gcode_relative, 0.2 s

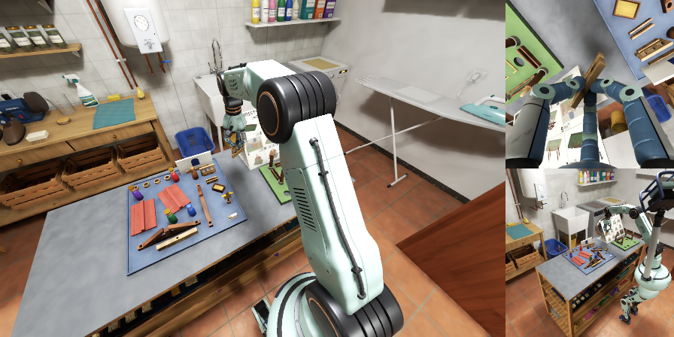R 580 -50 225, -1 -2 -100, 93 38 -2, 5, tips 0 -15 147, 7 4 145, -7 4 146. Base. Camera 41 171 684, 60 -33 -73, -48 -87 0

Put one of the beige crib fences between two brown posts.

G91 G1 X-16.4 Y-52.1 Z4.0 A-0.2 B0.7 C9.0 S0.0
M100 (index) -4.1 2.6 -1.1
M100 (middle) 3.1 1.7 -1.1
